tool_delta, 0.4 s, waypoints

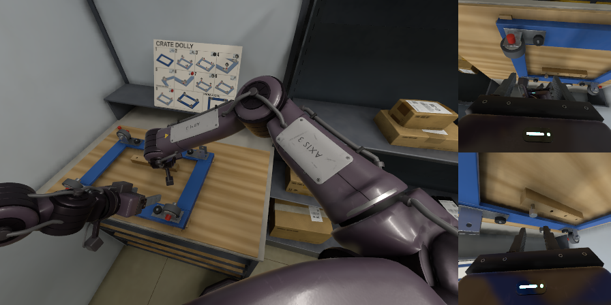R -255 535 472, -26 70 66, -93 0 -38, 36. L -256 470 255, 21 78 59, -95 3 30, 76. Base. Camera 641, 0 74 68, 100 0 0

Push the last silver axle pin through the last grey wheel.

R526500525500500501500 L500500500 B500500500
